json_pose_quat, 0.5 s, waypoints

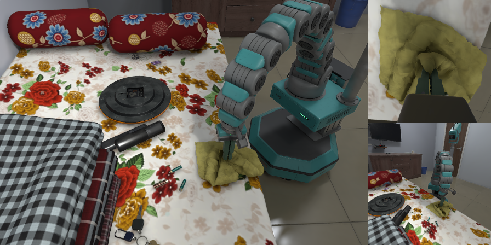R 629 196 38, -1 0 -100, -93 38 1, 3. Camera 1035 641 771, -34 -62 -70, -87 49 -1
{"arm": {"position": [0.629, 0.196, 0.038], "rotation": [0.004, 0.558, -0.830, -0.002], "gripper": 0.003}}

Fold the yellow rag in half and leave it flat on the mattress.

{"arm": {"position": [0.630, 0.198, 0.033], "rotation": [0.002, 0.558, -0.830, -0.001], "gripper": 0.001}}
